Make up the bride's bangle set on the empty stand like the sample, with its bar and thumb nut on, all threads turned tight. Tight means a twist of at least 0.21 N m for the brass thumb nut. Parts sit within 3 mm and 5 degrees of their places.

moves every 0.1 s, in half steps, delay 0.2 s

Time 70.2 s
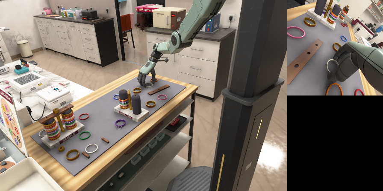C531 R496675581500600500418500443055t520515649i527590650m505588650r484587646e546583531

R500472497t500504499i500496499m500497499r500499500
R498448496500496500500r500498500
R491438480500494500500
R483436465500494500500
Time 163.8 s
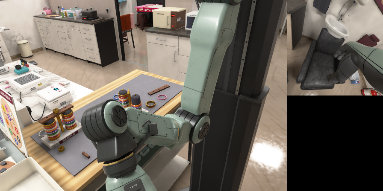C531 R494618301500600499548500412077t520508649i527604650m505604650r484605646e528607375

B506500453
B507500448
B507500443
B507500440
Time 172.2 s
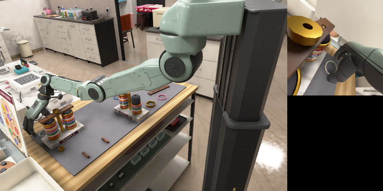C531 R351671461500600500434500425077t520508649i527604650m505604650r484605646e444608447

R500532500t500508500i500491500m500491500r500492500
R499512501t500510500i500490500m500489500r500490500
R501510501500502500500t499511500i500489500m500488500r500489500
Rt499510500i500495500m500488500r500490499
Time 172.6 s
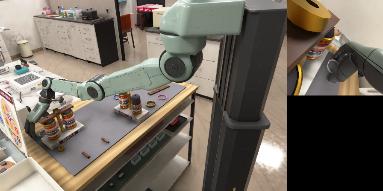C531 R351675460500600500434499425068t520511649i527597650m505599650r484599646e443606447

R500512500t500511500i500495500m500495500r500495499
R500514497t499505500i500496500r500497500
Rt499503499i500498499m500499499r500496500
hold
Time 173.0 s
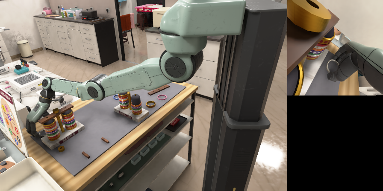C531 R352675461500600500433500425056t520514649i527590650m505589650r484588645e443606447

R501512499t500505500i500498500m500498500r500495500
R501506499t500505500
R501502499
R501498499
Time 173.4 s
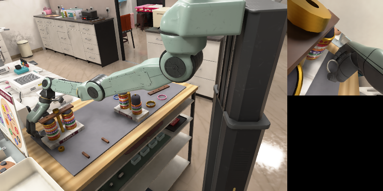C531 R351675461500600500433500426056t520514649i527589650m505588650r484583645e443606447

R501490499t500505500i500497500m500497500r500499500
R500486500m500497499
R500490500
hold
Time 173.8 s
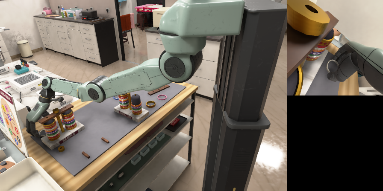C531 R351674460500600499433499425054t520515649i527588650m505588651r484582645e444608447

R500500500
hold
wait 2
R500498500
R500492500e500492500
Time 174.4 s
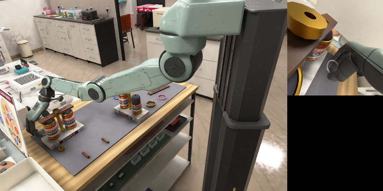C531 R352673460500600499433499425054t520515649i527588650m505588650r484581645e444608447

R500482500e500480500
R500472500e500470500
R500466500e500464500
R500458500e500462500
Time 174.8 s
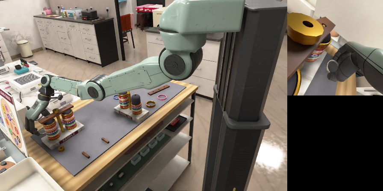C531 R351670460500600499433499425054t520515649i527588650m505588650r484581645e444606447

R501450499e503464500
R501450499e503462500
R500454500e500458500
R500460500e499458501
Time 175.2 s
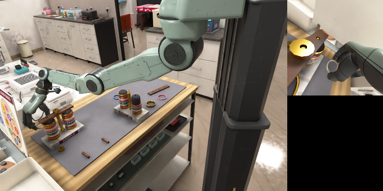C531 R351660460500600499433499426054t520515649i527588650m505588650r484581645e444598447

R500462500e500458500
R500460500e500458500
R500458500e500458500
R500460500e500460500
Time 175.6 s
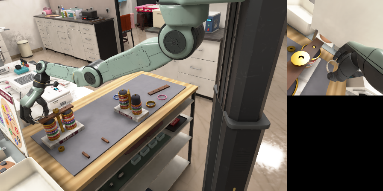C531 R351651460500600499433499425054t520515649i527588650m505588650r484581645e444589447

R500462500e500462500
R500464500e500462500
R500464500e500462500
R501464499e500462500
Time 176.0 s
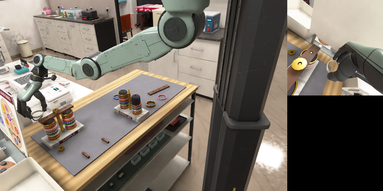C531 R351642460500600499433499425054t520515649i527588650m505588650r484581645e444580447

R501460499e500460500
R500456500e500458500
R500456500e500460500
R500462500e500460500
